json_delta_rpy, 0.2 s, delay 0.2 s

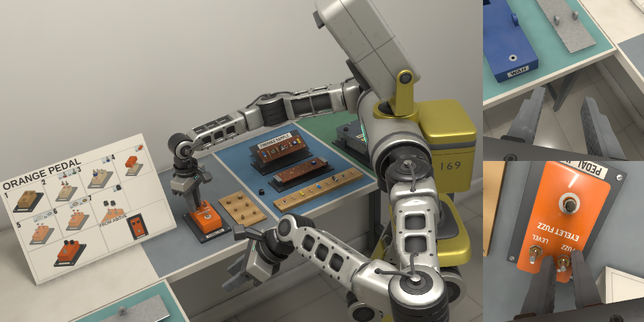R 594 -131 61, 0 0 -100, 44 90 0, 18. L 438 277 162, 73 -10 -68, -14 -99 0, 39. Base. Camera 255 1098 982, 12 -84 -53, -99 -6 -14

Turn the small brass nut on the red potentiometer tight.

{"right": {"position": {"x": 0.0, "y": 0.3, "z": 0.0}, "rotation": {"roll": 0.1, "pitch": -0.1, "yaw": 2.8}}}
